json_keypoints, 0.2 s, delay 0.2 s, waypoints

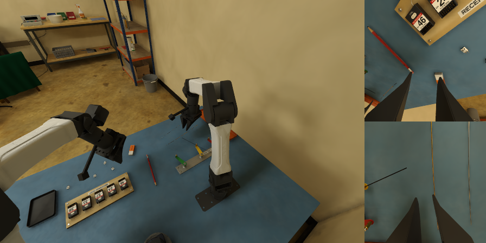R 400 -332 923, -2 6 -100, 95 31 0, 23. L 343 35 962, 6 -38 -92, 79 58 -18, 40. Camera -88 -40 1501, 64 -36 -68, -49 -87 0
{"right": {"points": [401.6, -339.1, 1042.9, 379.3, -339.0, 923.0, 419.9, -325.6, 923.1]}, "left": {"points": [335.7, 80.0, 1073.1, 367.0, 52.5, 956.6, 319.0, 17.5, 967.6]}}

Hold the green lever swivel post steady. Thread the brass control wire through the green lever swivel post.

{"right": {"points": [422.2, -339.9, 1013.5, 398.6, -337.1, 893.9, 440.5, -328.5, 893.5]}, "left": {"points": [324.2, 10.0, 1062.8, 348.5, -42.9, 954.8, 300.2, -58.0, 963.5]}}
